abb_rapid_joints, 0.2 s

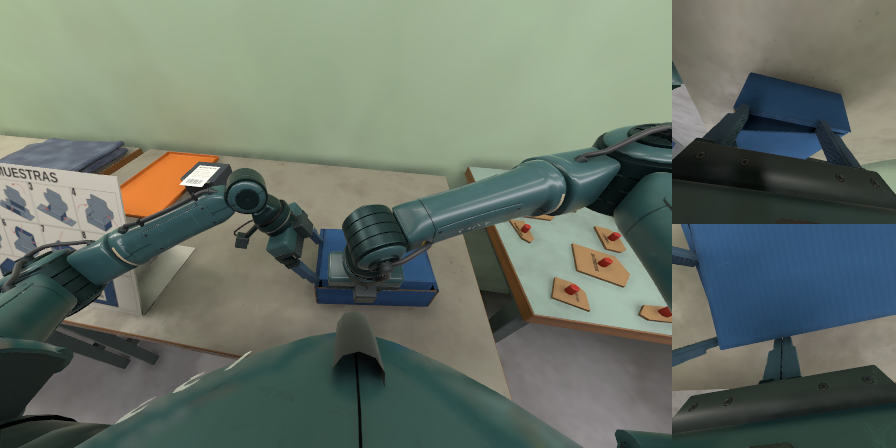R joints 93 19 -102 127 -106 83 107, 324 -25 98, 21 1 -98, 4 -100 0, 0. L joints 51 42 -58 116 78 -79 -24, 397 71 88, 2 -48 -87, 100 4 0, 94. Torso joints 369. Base. Head 4 46. Camera 108 6 498, 69 5 -72, 7 -100 0
T_ROB_R: MoveAbsJ [93.3,19.4,-102.0,126.6,-106.0,82.9,106.5], vmax, fine, tool0;
T_ROB_R: g_MoveTo 0.0;
T_ROB_L: MoveAbsJ [51.1,41.9,-57.9,116.1,78.0,-78.5,-24.4], vmax, fine, tool0;
T_ROB_L: g_MoveTo 93.9;
Set_torso [368.5];
Set_base [0.0,0.0,0.0];
Set_head [3.9,46.1];

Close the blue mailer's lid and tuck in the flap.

T_ROB_R: MoveAbsJ [93.6,19.6,-101.5,125.8,-105.2,82.9,105.3], vmax, fine, tool0;
T_ROB_R: g_MoveTo 5.0;
T_ROB_L: MoveAbsJ [50.5,41.5,-59.0,115.3,76.7,-78.3,-24.9], vmax, fine, tool0;
T_ROB_L: g_MoveTo 93.7;
Set_torso [367.4];
Set_base [0.1,-0.2,0.0];
